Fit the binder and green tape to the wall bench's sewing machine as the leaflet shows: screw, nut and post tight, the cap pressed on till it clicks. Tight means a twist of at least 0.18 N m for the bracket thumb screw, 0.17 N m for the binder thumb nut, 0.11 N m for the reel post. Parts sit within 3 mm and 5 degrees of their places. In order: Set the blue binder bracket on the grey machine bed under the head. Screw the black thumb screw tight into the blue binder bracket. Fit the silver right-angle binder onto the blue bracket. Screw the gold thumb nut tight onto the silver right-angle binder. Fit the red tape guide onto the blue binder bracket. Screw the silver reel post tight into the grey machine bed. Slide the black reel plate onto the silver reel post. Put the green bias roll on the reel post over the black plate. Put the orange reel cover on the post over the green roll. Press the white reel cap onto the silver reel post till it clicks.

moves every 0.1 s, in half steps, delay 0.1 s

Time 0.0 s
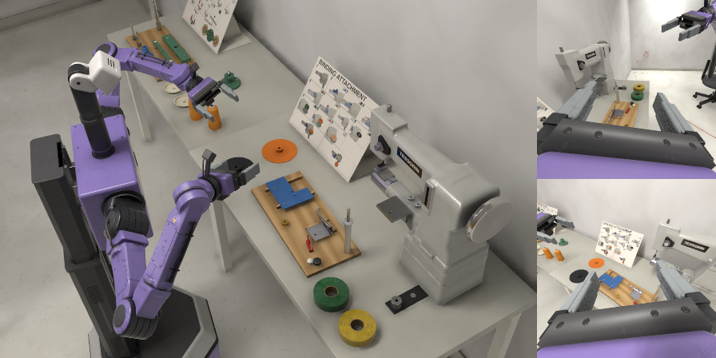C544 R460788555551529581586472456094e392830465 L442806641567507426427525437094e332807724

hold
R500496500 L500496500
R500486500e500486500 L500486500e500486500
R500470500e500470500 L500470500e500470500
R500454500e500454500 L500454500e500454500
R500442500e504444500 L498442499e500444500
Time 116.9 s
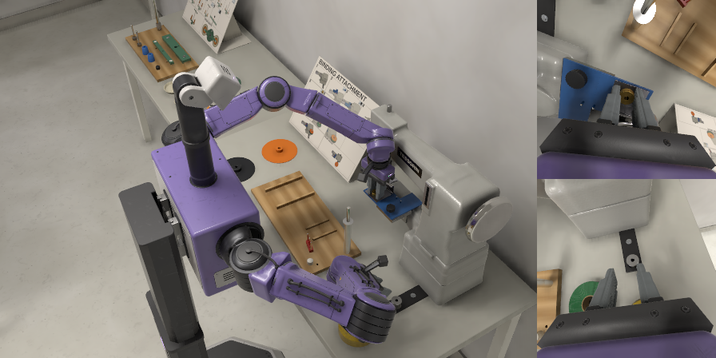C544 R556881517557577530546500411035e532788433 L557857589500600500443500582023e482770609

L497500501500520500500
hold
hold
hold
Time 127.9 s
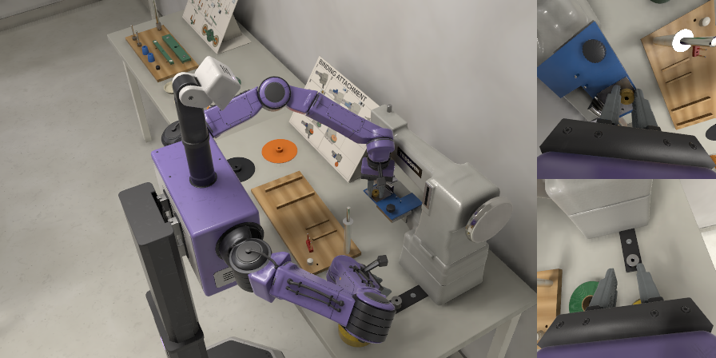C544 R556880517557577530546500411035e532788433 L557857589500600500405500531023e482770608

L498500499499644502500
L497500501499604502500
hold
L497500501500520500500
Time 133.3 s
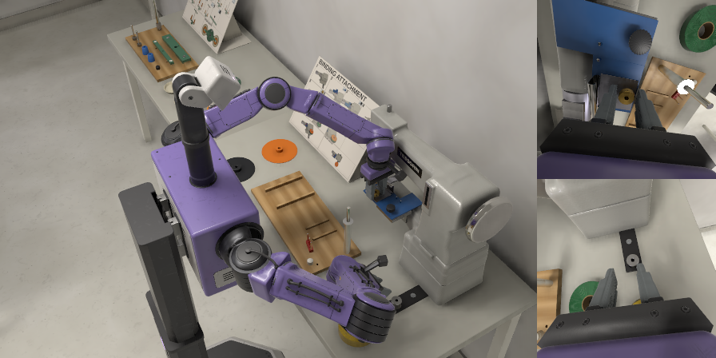C544 R556880517557577530546500411035e532788433 L557857589500600500414500449030e483768606

L500500500500636500500
L500500500500648500500
L498500499500652500500e501508507
L498500499499652502500
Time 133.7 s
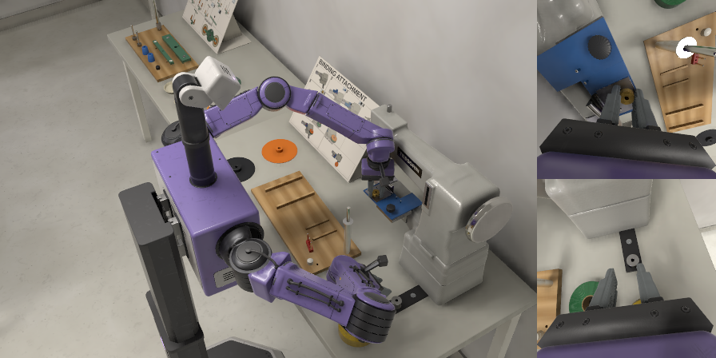C544 R556880517557577530546500411035e532788433 L557857589500600500402500521023e482769608

L498500499499652502500
L498500499499644502500
L498500499500604500500
L497500501500558500500
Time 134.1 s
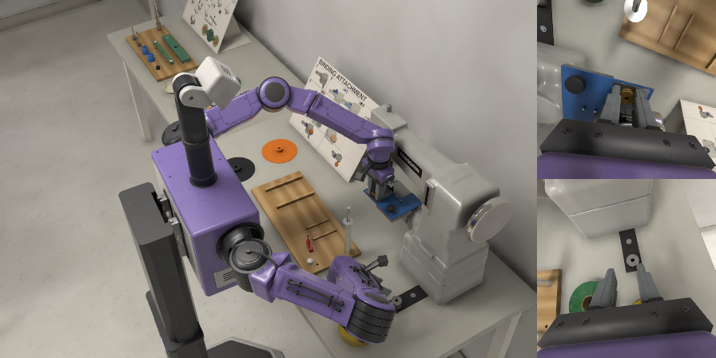C544 R556881517557577530546500411035e532788433 L557857589500600500451500587023e482771609

hold
hold
hold
hold
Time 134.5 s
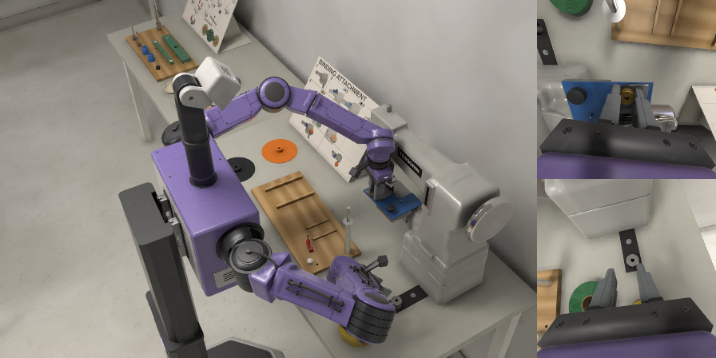C544 R556881517557577530546500411035e532788433 L557857589500600500466500594023e482771610

L497500501500450500510
L497500501500400500509e502490490
L498500499500362500500
L500498500500350500500
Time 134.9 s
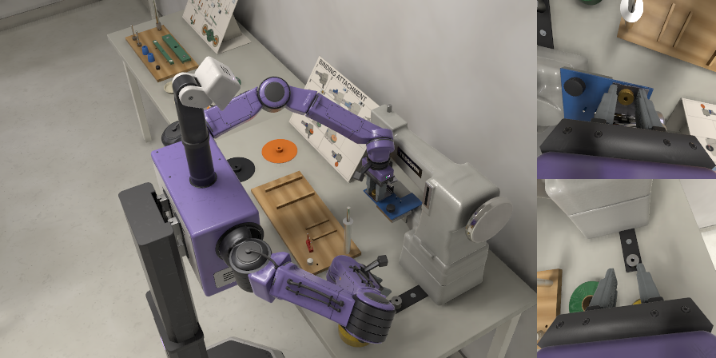C544 R556880517557577530546500411035e532788433 L557857589500600500438500579032e482771610

L501498498500348500500
L500498500500348500500
L500500500500348500500e498488490
L499500502500356500500
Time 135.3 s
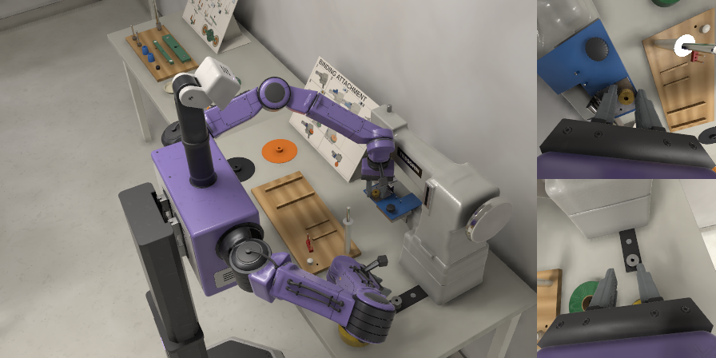C544 R556880517557577530546500411035e532788433 L557857589500600500400500503032e482770608

L500500500500396500500
hold
L500498500500480500500
hold
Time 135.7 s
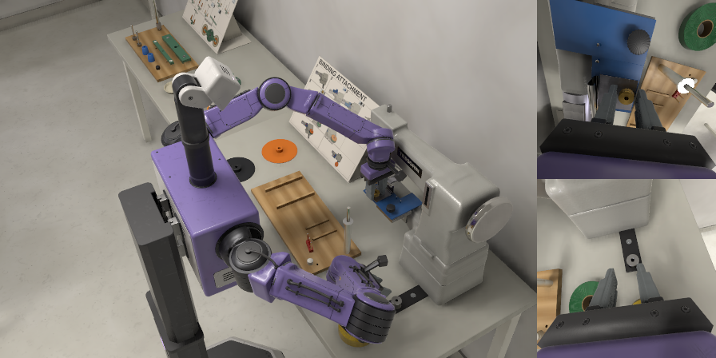C544 R556880517557577530546500411035e532788433 L557857589500600500414500450032e483768606

hold
hold
L500500500
L500500500500508500468
L500500500500548500500
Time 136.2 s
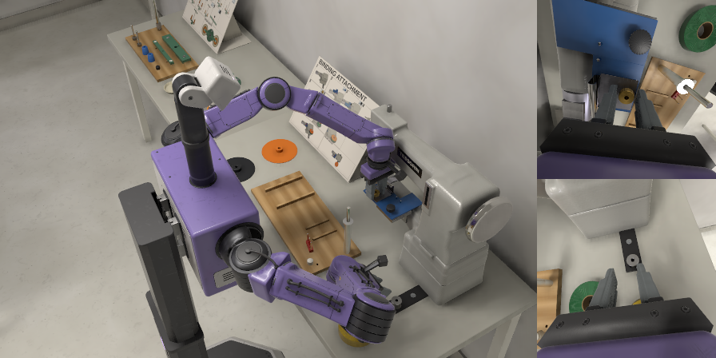C544 R556880517557577530546500411035e532788433 L557857589500600500414500449031e482768606

L500500500500596500500
L500500500500632500500
L500500500500646500500e498508508
L498500499500650500500
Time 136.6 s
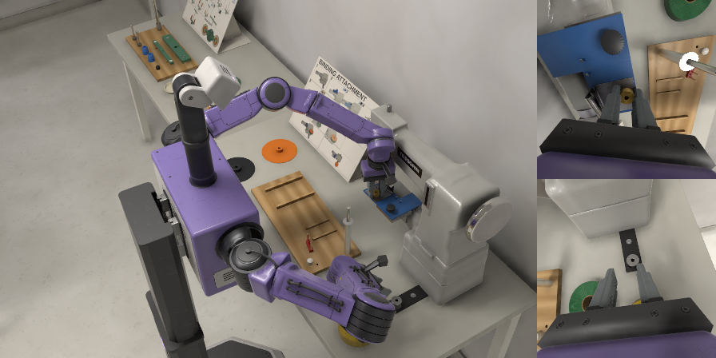C544 R556880517557577530546500411035e532788433 L557857589500600500400500499022e482769608

L498500499498652499500
L498500499498652499500
L498500499498644499500e500504504
L498500499500604500500
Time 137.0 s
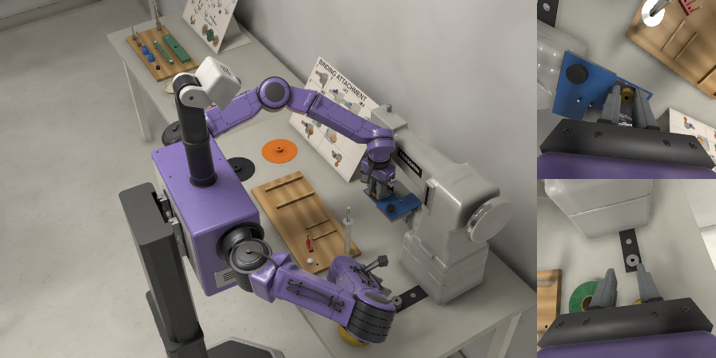C544 R556881517557577530546500411035e532788433 L557857589500600500435500576022e482771609

hold
L497500501500520500500
hold
hold
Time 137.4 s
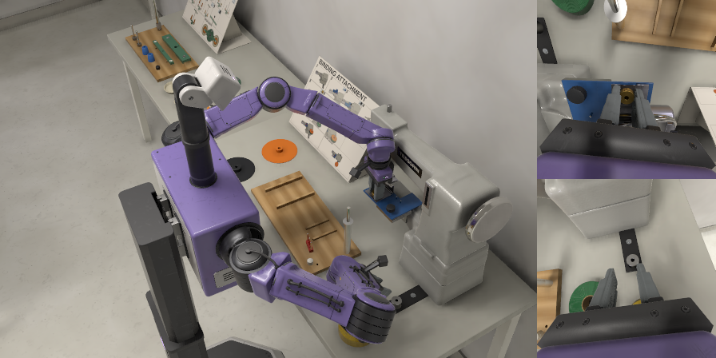C544 R556881517557577530546500411035e532788433 L557857589500600500465500594022e482771609

hold
L497500501500450500510
L497500501500402500500
L498500499500364500500
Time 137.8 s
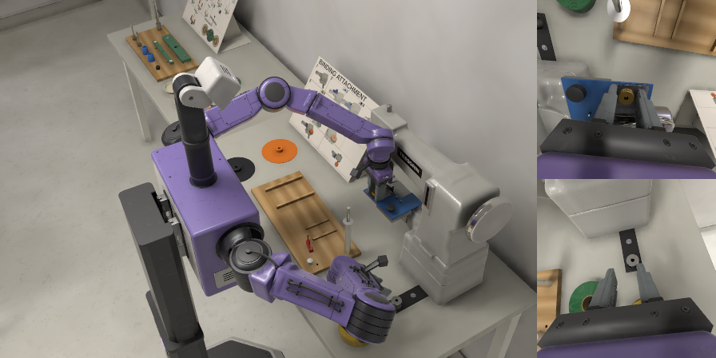C544 R556881517557577530546500411035e532788433 L557857589500600500454500589032e482771609

L500500500500352500500
L500500500500348500500
L500500500500348500500e501488489
L500500500500348500500
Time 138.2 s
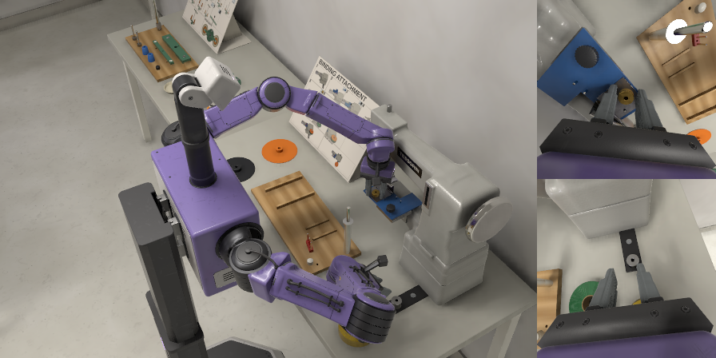C544 R556880517557577530546500411035e532788433 L557857589500600500403500524032e482770609

L500500500500356500500
L500500500500396500500
L500500500500444500500
hold
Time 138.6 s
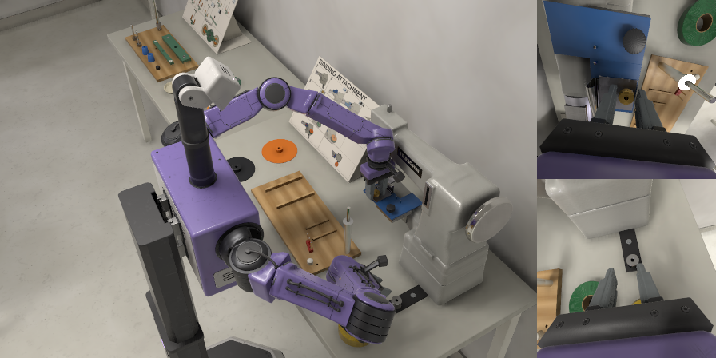C544 R556880517557577530546500411035e532788433 L557857589500600500412500452032e482769607

hold
hold
hold
L500498500500548500468
L500500500500596500500
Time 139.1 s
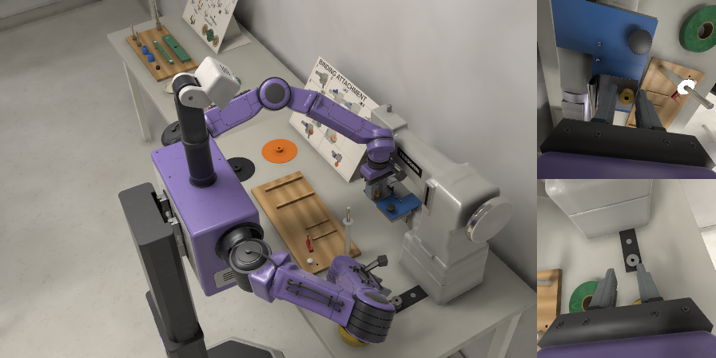C544 R556880517557577530546500411035e532788433 L557857589500600500414500449032e482769607

L500500500500636500500e497504505
L500500500500648500500
L500500500500652500500
L498500499500652500500
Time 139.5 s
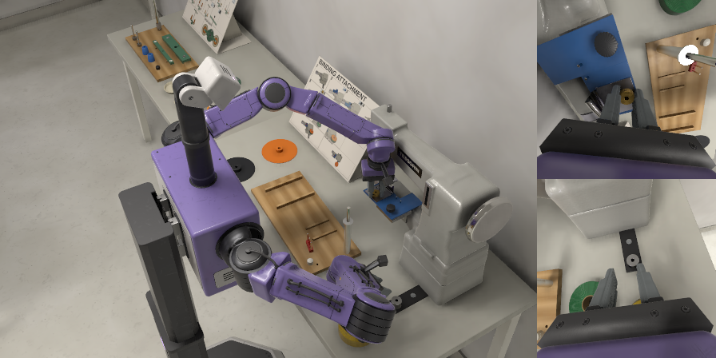C544 R556880517557577530546500411035e532788433 L557857589500600500400500510023e482769608

L498500499500652500500
L498500499500644500500
L498500499500604500500
hold
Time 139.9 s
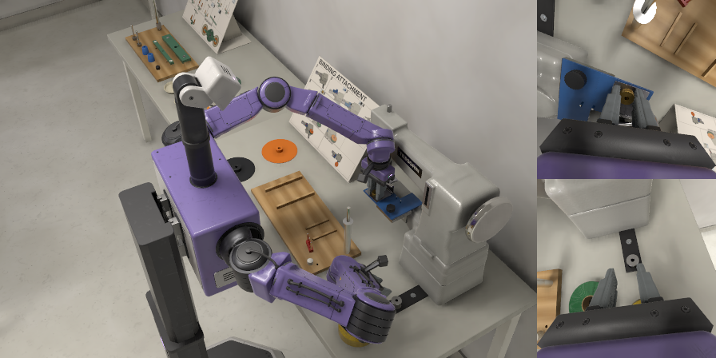C544 R556881517557577530546500411035e532788433 L557857589500600501443500582023e482771609

L497500501500520500500
hold
hold
hold
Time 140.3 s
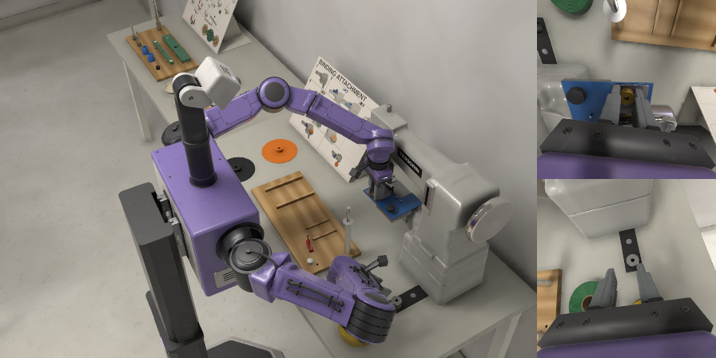C544 R556881517557577530546500411035e532788433 L557857589500600501465500594023e482772610

L497500501499450502510e502494492
L497500501500402500509
L497500501500364500500
L497500501500352500500
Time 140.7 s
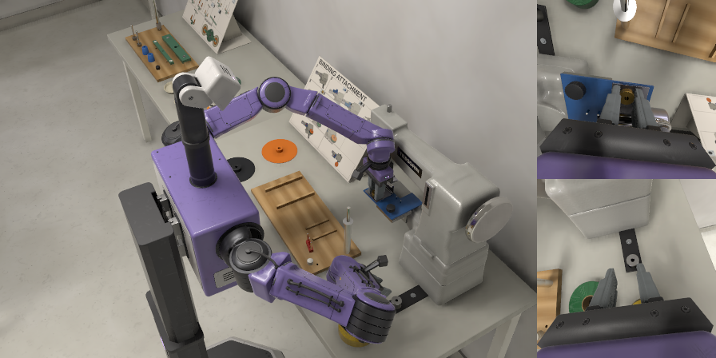C544 R556880517557577530546500411035e532788433 L557857589500600500447500585023e482771609

L498500499500346500500e501490489
L498500499500346500500
L500498500500346500500
L500498500500356500500
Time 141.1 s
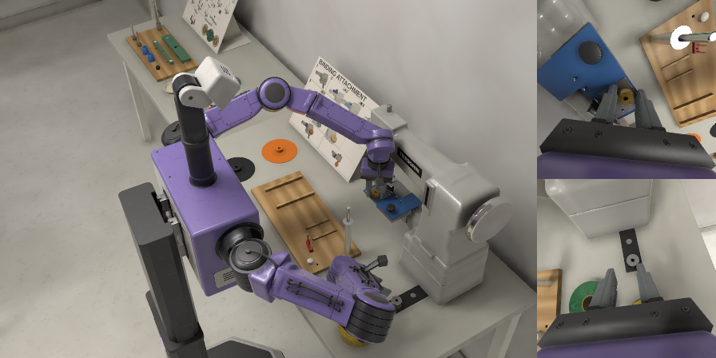C544 R556880517557577530546500411035e532788433 L557858589500600500401500515032e482770608

L500498500500398500500
L500498500501444498500
hold
hold
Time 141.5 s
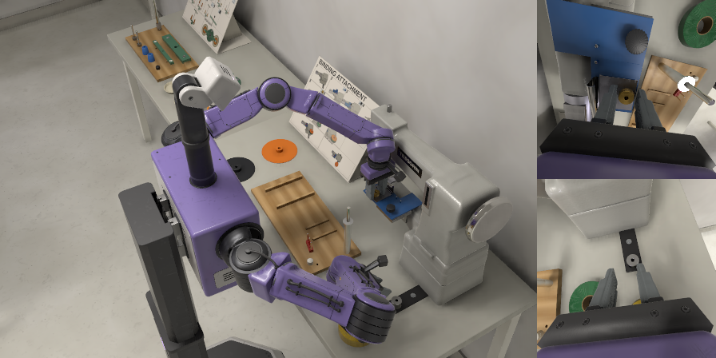C544 R556880517557577530546500411035e532788433 L557857589500600500413500451032e482769607

L500500500500500500500
hold
hold
L500500500500550500468e500500500
L500500500500598500500
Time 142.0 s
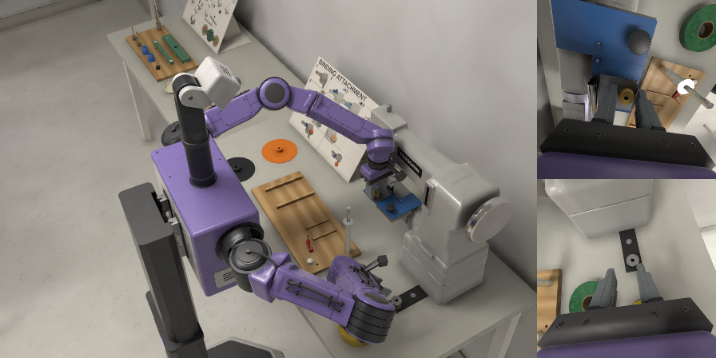C544 R556880517557577530546500411035e532788433 L557857589500600500413500450032e482769607

L500500500500636500500
L500500500500648500500
L500500500500652500500e498508508
L498500499500654500500
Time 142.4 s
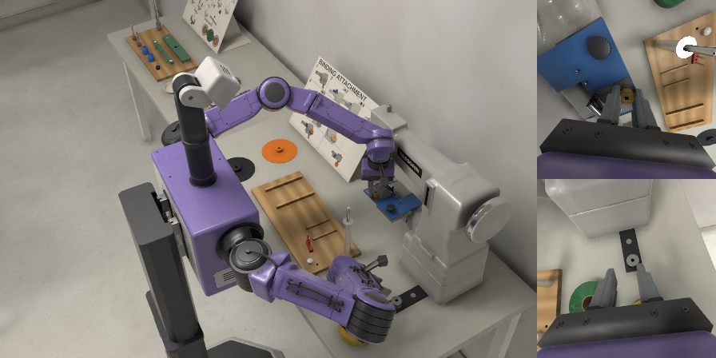C544 R556880517557577530546500411035e532788433 L557857589500600500402500522023e482770608

L498500499499654502500
L497500501499644502500
L497500501499604502500
L497500501500556500500
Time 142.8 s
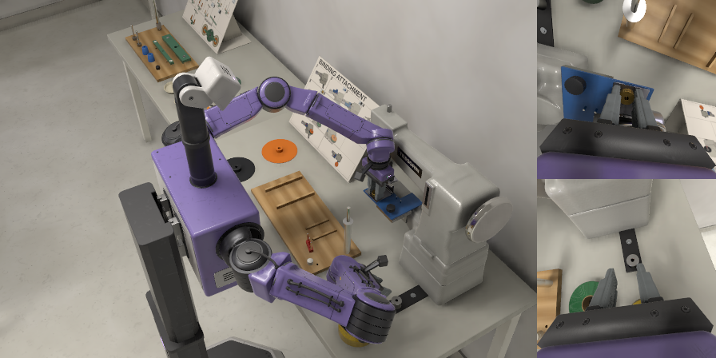C544 R556881517557577530546500411035e532788433 L557857589500600500453500588022e482771610

hold
hold
hold
L497500501500450500510e503494495
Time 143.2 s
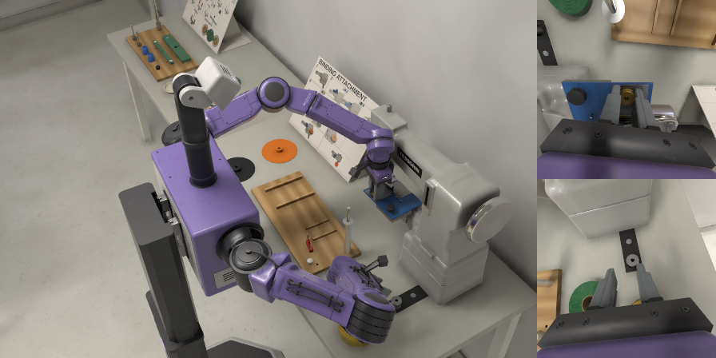C544 R556881517557577530546500411035e532788433 L557857589500600500467500594022e482772610

L497500501500402500500
L500498500500362500500
L500500500500350500500
L503500499500348500500e501490487
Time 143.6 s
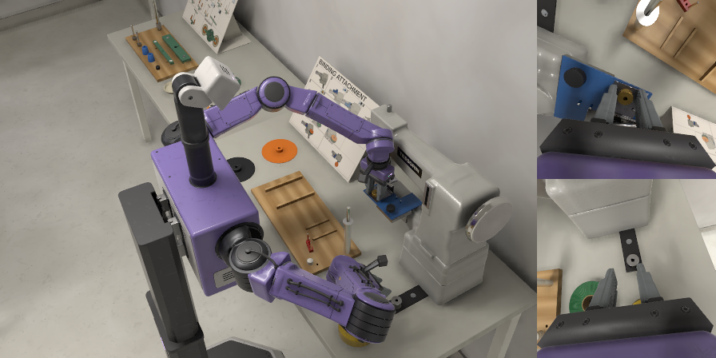C544 R556880517557577530546500411035e532788433 L557857589500600500423500564032e482771609

L500500500500348500500
L500498500500348500500
L500498500500354500500
L500500500500396500500
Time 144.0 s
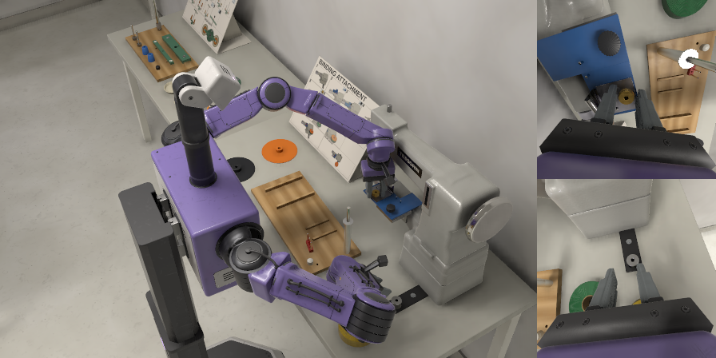C544 R556880517557577530546500411035e532788433 L557857589500600500402500482032e482769608

L500500500500442500500
hold
hold
hold
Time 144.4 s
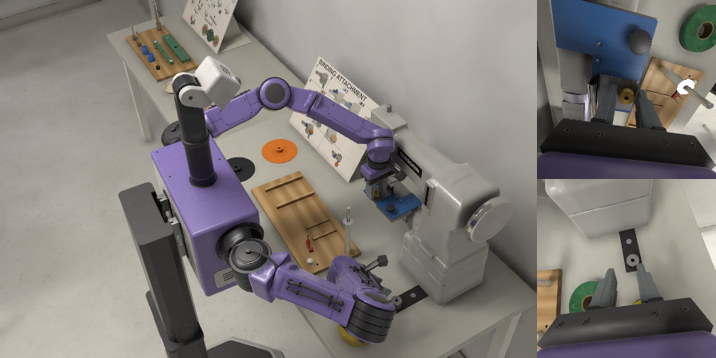C544 R556880517557577530546500411035e532788433 L557857589500600500414499449032e483769607

hold
L500500500500550500467e501500498
L500500500500598500500
L500500500500638500500
L500500500500648500500
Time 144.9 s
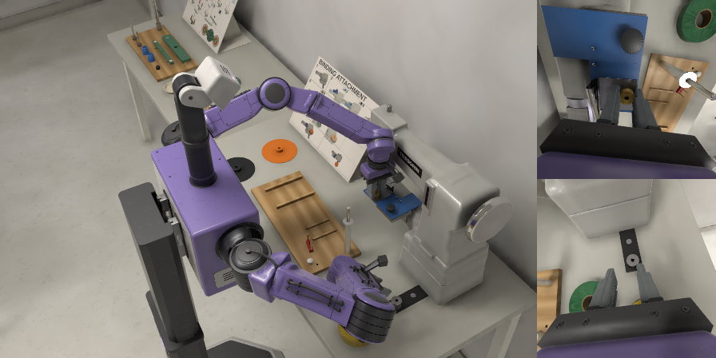C544 R556880517557577530546500411035e532788433 L557857589500600500405500469023e483769607

L500500500500652500500
L498500499500652500500e498506508
L498500499500652500500
L498500499500644500500
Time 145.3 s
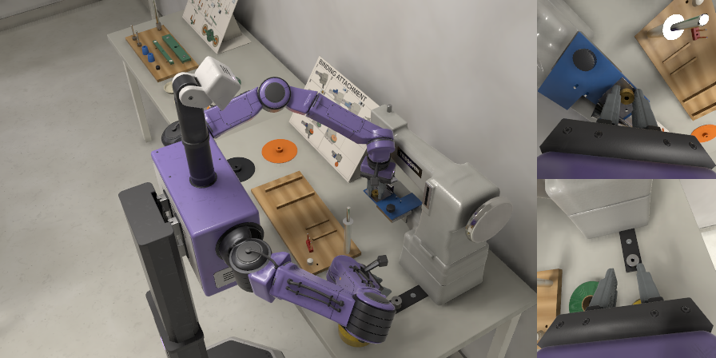C544 R556880517557577530546500411035e532788433 L557857589500600500414500552023e482771609

L498500499500604500500
hold
L497500501500520500500
hold
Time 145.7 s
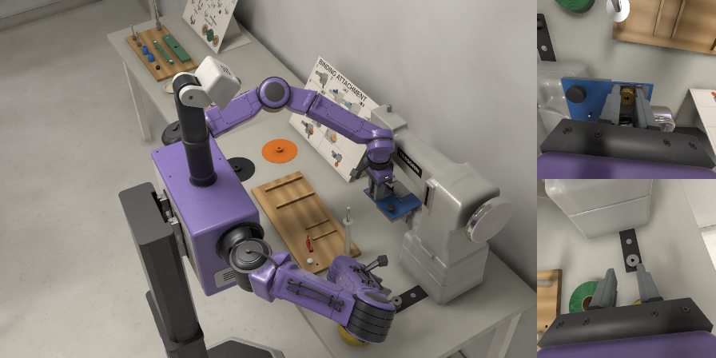C544 R556881517557577530546500411035e532788433 L557857589500600500464500593023e482771610

hold
hold
L497500501500452500510
L497500501498402499509e503492493
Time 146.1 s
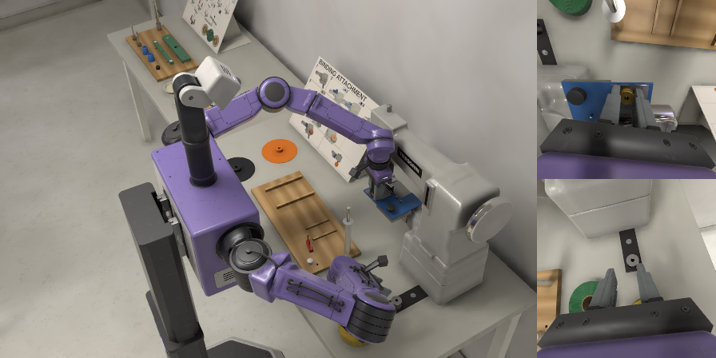C544 R556881517557577530546500411035e532788433 L557857589500600501466500594023e482771610

L500500500498364499500
L500500500500350500500
L501500498500348500500
L500498500500348500500
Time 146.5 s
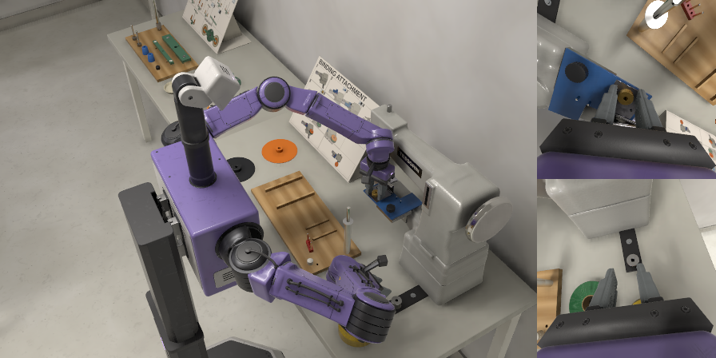C544 R556880517557577530546500411035e532788433 L557858589500600500417500556032e482770609

L500498500500348500500e501490489
L499498502500356500500
L500500500500396500500
hold
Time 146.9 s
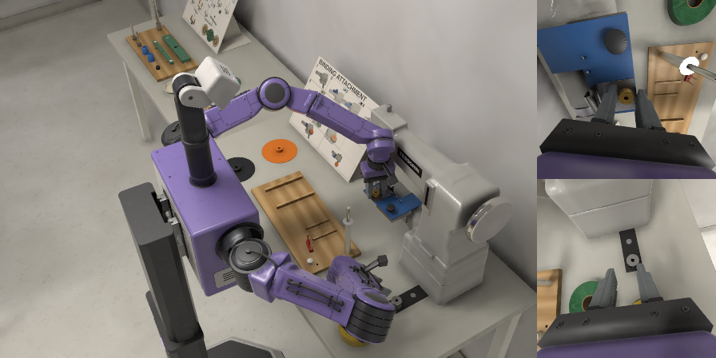C544 R556880517557577530546500411035e532788433 L557857589500600500404500472032e482769607

L500500500
hold
hold
hold
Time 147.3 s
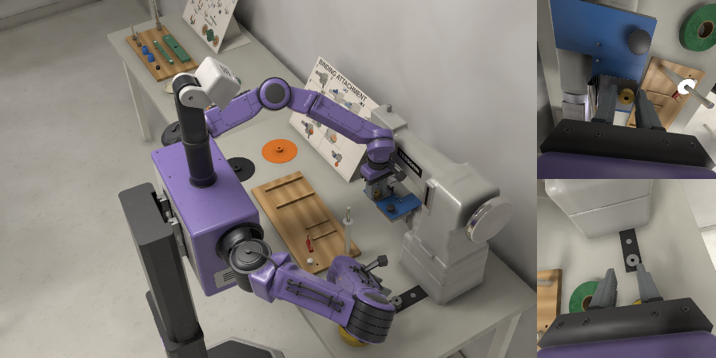C544 R556880517557577530546500411035e532788433 L557857589500600500414500450032e482769607

hold
L500500500500548500468
L500500500500596500500
L500500500500634500500e499506506
L500500500500648500500
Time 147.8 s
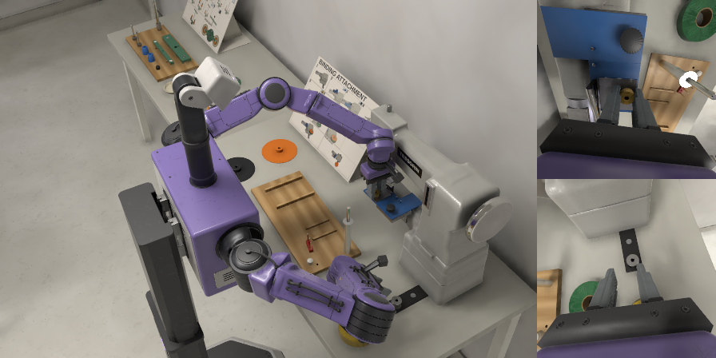C544 R556880517557577530546500411035e532788433 L557857589500600500405500469023e482769607

L498500499500650500500
L498500499500652500500
L498500499500652500500
L498500499500644500500
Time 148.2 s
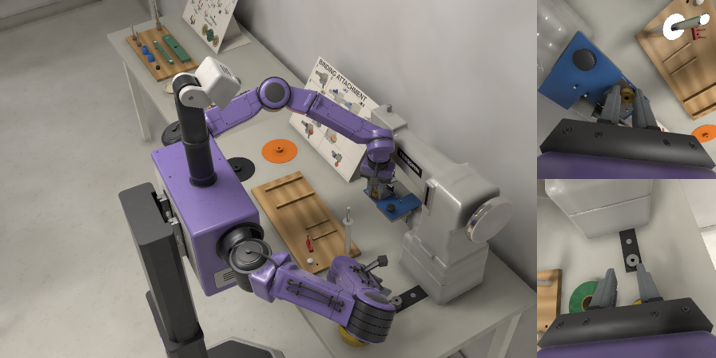C544 R556881517557577530546500411035e532788433 L557857589500600500414500552023e482770609

L498500499499602502500
L497500501499556502500
hold
hold
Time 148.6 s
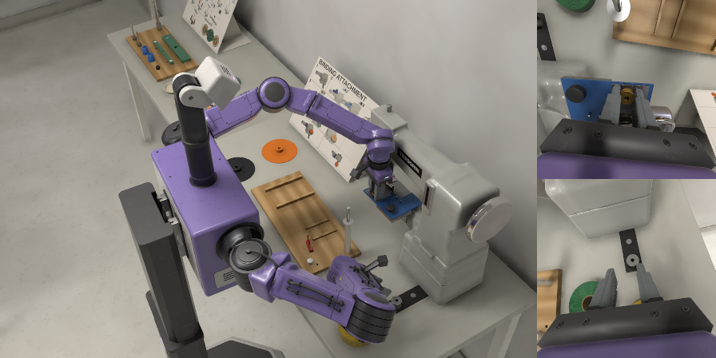C544 R556881517557577530546500411035e532788433 L557857589500600500463500593023e482772610

hold
hold
L497500501500450500510e501492494
L497500501500402500509
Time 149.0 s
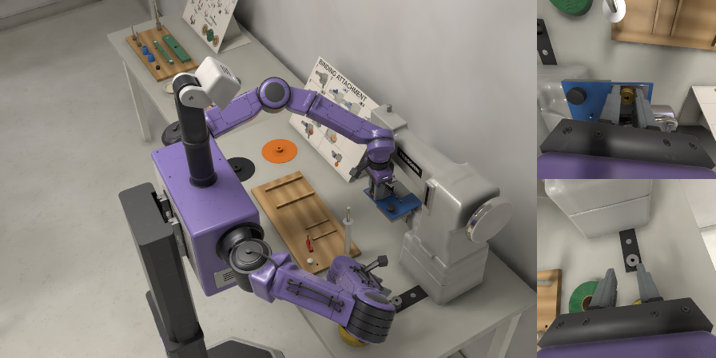C544 R556881517557577530546500411035e532788433 L557857589500600500466500594023e482772610

L497500501500362500500
L500500500500350500500
L501500498500348500500e502492490
L501500498500348500500
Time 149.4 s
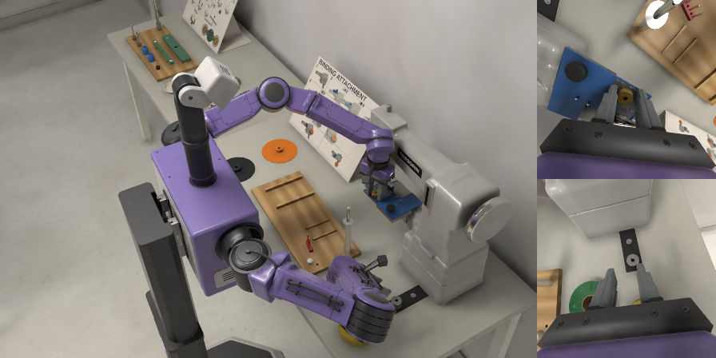C544 R556880517557577530546500411035e532788433 L557858589500600500416500555032e482771609

L500498500500348500500
L500498500501356498500e501488489
L499500502501396498500
L499500502500444500500
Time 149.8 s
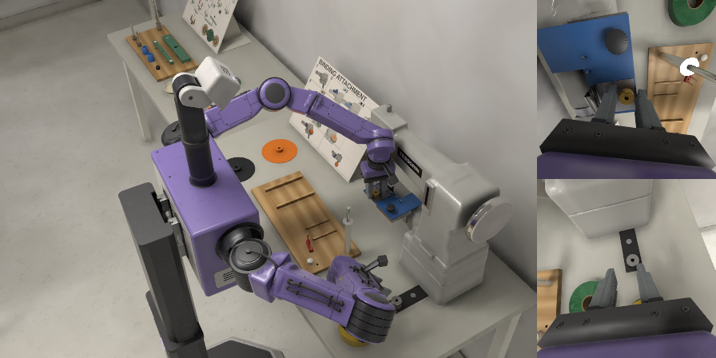C544 R556880517557577530546500411035e532788433 L557857589500600500404500471032e482769607

L500500500500480500500
hold
hold
hold
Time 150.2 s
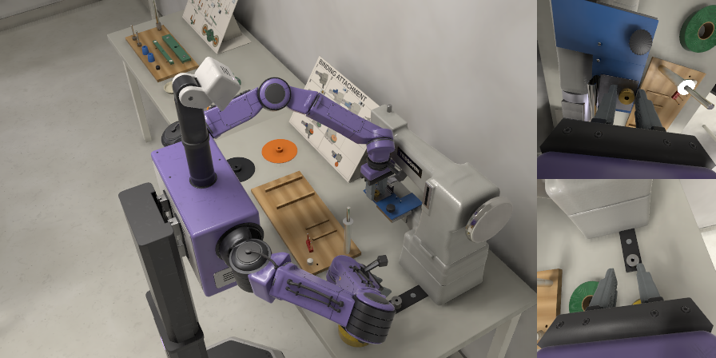C544 R556880517557577530546500411035e532788433 L557858589500600500414500448032e482769607

L500500500500550500468
L500500500500598500500
L500500500500636500500
L500500500500648500500e498506508
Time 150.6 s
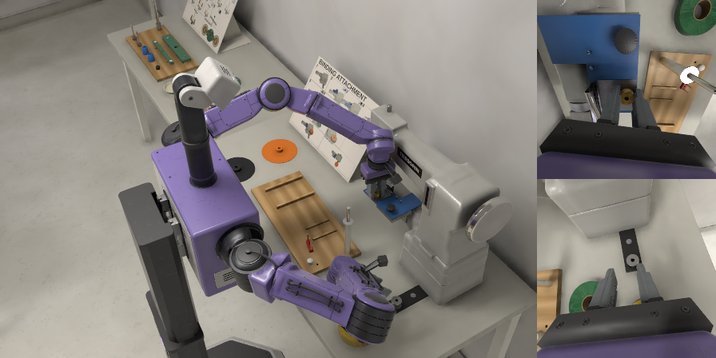C544 R556880517557577530546500411035e532788433 L557858589500600500402500478022e482769607

L500500500500652500500
L500500500500654500500
L499500502500654500500
L497500501500646500500
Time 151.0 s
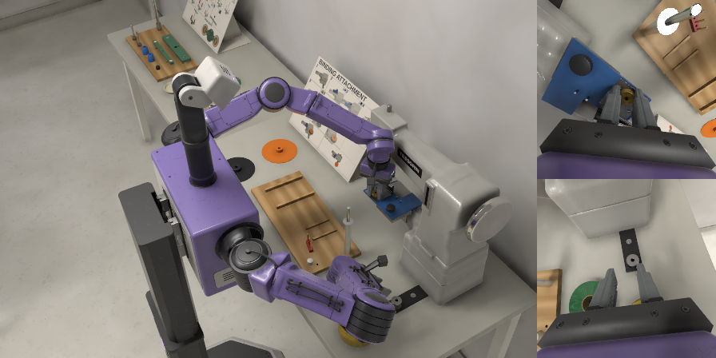C544 R556880517557577530546500411035e532788433 L557858589500600500420500560022e482771609

L500500500500486500500
hold
L500500500500422500500
hold
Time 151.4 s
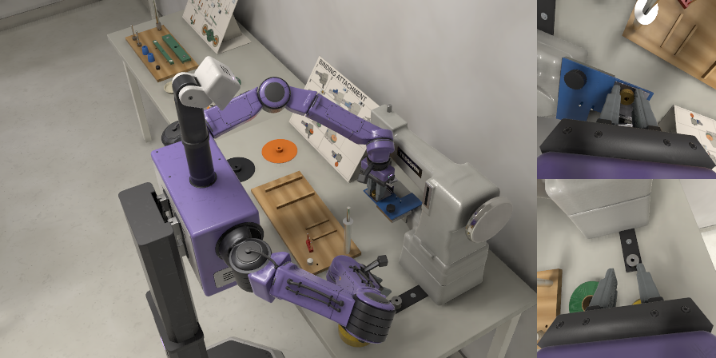C544 R556880517557577530546500411035e532788433 L557858588500600500429500570023e482772610

hold
L500500500500518500500
L500500500500542500500
L500500500500560500500
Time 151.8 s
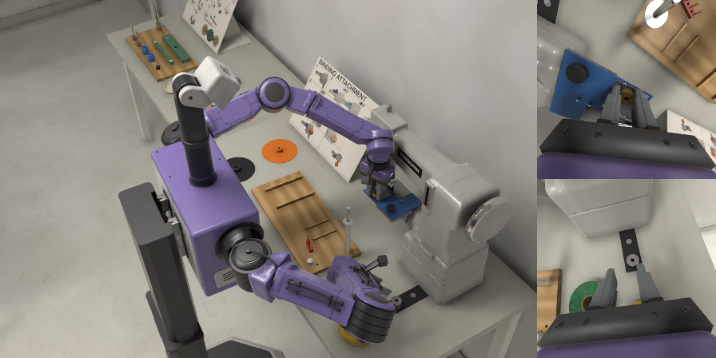C544 R556880517557577530546500411035e532788433 L557858589500600500426500567023e482772610

L500500500500566500500e501498498
L500500500500568500500
L500500500500566500500
L500500500500548500500
